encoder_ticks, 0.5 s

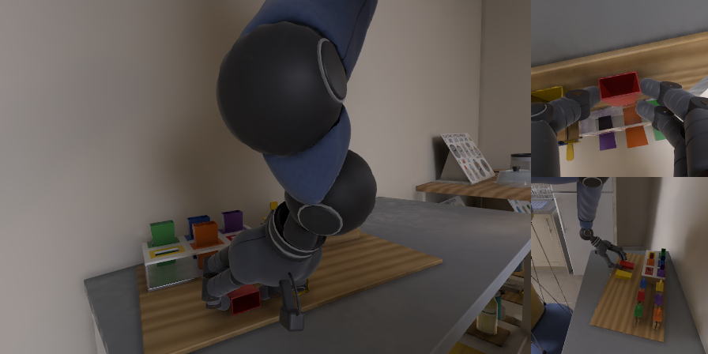R joints 90 -18 -133 105 -81 -51 152, 637 196 38, 74 3 -67, 15 97 21, 43, tips 0 -33 176, 15 33 178, -15 32 178. Torso joints 852. Camera 246 342 256, 89 -44 -11, -44 -90 -5
3070,1839,536,3246,1131,1472,3772,43,0,-33,176,15,33,178,-15,32,178,852

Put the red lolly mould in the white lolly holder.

3072,1840,539,3250,1128,1473,3774,29,0,-23,175,15,25,177,-15,23,177,852
